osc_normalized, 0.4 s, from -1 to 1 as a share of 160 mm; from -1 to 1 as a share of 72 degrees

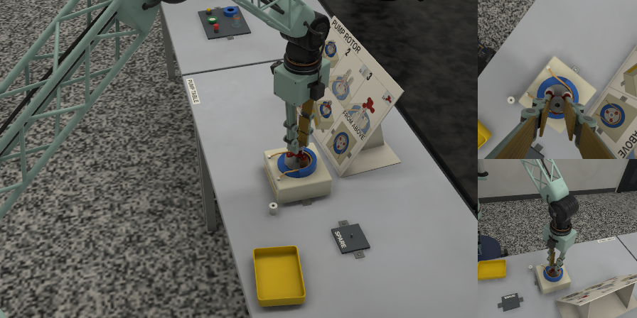R 817 505 146, 0 0 -100, 86 52 0, 28. Camera 437 -581 1140, 14 72 -68, 97 -22 -3

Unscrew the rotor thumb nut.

[-0.001, 0.000, 0.002, -0.002, -0.003, 0.494, 0.99]
